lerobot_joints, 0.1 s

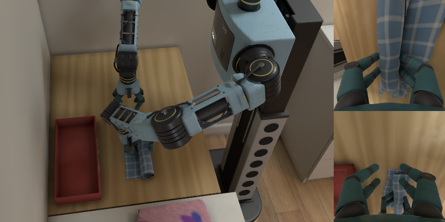R joints 91 21 -123 100 84 -58 -99, 410 -66 91, 0 0 -100, -100 2 0, 42, tips 18 -29 131, 19 29 131, -19 30 131, -19 -29 131. L joints 74 19 -115 74 -75 73 50, 375 98 32, -44 2 -90, 90 -1 -44, 36, tips 18 26 130, 19 -26 131, -19 -25 131, -19 28 131. Torso joints 759. Base. Camera 493 927 1230, -15 -63 -76, -98 17 5
{"right_j1.pos": 90.8, "right_j2.pos": 21.5, "right_j3.pos": -122.6, "right_j4.pos": 100.2, "right_j5.pos": 84.3, "right_j6.pos": -58.0, "right_j7.pos": -98.7, "right_grip.pos": 38, "right_thumb_x.pos": 18.5, "right_thumb_y.pos": -29.3, "right_thumb_z.pos": 131.1, "right_index_x.pos": 18.6, "right_index_y.pos": 29.2, "right_index_z.pos": 131.2, "right_middle_x.pos": -18.6, "right_middle_y.pos": 29.6, "right_middle_z.pos": 131.1, "right_ring_x.pos": -18.6, "right_ring_y.pos": -29.1, "right_ring_z.pos": 131.2, "left_j1.pos": 73.7, "left_j2.pos": 18.6, "left_j3.pos": -115.3, "left_j4.pos": 73.8, "left_j5.pos": -75.2, "left_j6.pos": 72.8, "left_j7.pos": 50.0, "left_grip.pos": 33, "left_thumb_x.pos": 18.5, "left_thumb_y.pos": 26.5, "left_thumb_z.pos": 130.4, "left_index_x.pos": 18.6, "left_index_y.pos": -26.2, "left_index_z.pos": 130.8, "left_middle_x.pos": -18.6, "left_middle_y.pos": -25.5, "left_middle_z.pos": 130.5, "left_ring_x.pos": -18.6, "left_ring_y.pos": 27.9, "left_ring_z.pos": 130.9, "t1.pos": 759.0, "forward.pos": 0.0, "left.pos": 0.0, "turn_left.pos": 0.0}

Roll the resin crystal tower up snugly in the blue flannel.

{"right_j1.pos": 90.9, "right_j2.pos": 21.5, "right_j3.pos": -122.6, "right_j4.pos": 100.3, "right_j5.pos": 84.3, "right_j6.pos": -58.0, "right_j7.pos": -98.6, "right_grip.pos": 38, "right_thumb_x.pos": 18.5, "right_thumb_y.pos": -29.3, "right_thumb_z.pos": 131.1, "right_index_x.pos": 18.6, "right_index_y.pos": 29.2, "right_index_z.pos": 131.2, "right_middle_x.pos": -18.6, "right_middle_y.pos": 29.5, "right_middle_z.pos": 131.1, "right_ring_x.pos": -18.6, "right_ring_y.pos": -29.7, "right_ring_z.pos": 131.2, "left_j1.pos": 71.0, "left_j2.pos": 15.6, "left_j3.pos": -113.8, "left_j4.pos": 65.4, "left_j5.pos": -70.5, "left_j6.pos": 77.6, "left_j7.pos": 43.8, "left_grip.pos": 20, "left_thumb_x.pos": 18.5, "left_thumb_y.pos": 14.0, "left_thumb_z.pos": 126.7, "left_index_x.pos": 18.6, "left_index_y.pos": -5.5, "left_index_z.pos": 124.2, "left_middle_x.pos": -18.6, "left_middle_y.pos": -5.6, "left_middle_z.pos": 124.0, "left_ring_x.pos": -18.6, "left_ring_y.pos": 5.8, "left_ring_z.pos": 124.0, "t1.pos": 758.9, "forward.pos": -0.1, "left.pos": 0.0, "turn_left.pos": 0.0}
